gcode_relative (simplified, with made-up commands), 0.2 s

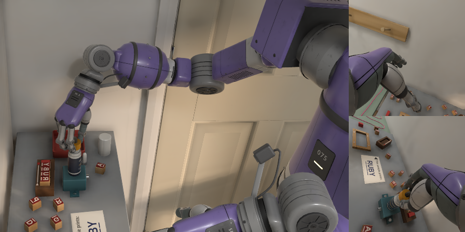R 408 -422 141, 0 0 -100, 83 56 0, 22, tips 15 28 124, 24 65 125, 6 64 125, -10 42 56. L 441 58 356, 26 -71 -65, -95 -31 -5, 96, tips 15 12 123, 21 -106 124, 4 -106 125, -13 -107 122. Base. Camera 696 442 884, -45 -69 -57, -88 46 14

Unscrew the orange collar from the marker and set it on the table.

T1 G91 G1 X-0.1 Y-0.1 Z4.2 A0.0 B0.0 C0.0 S6.5
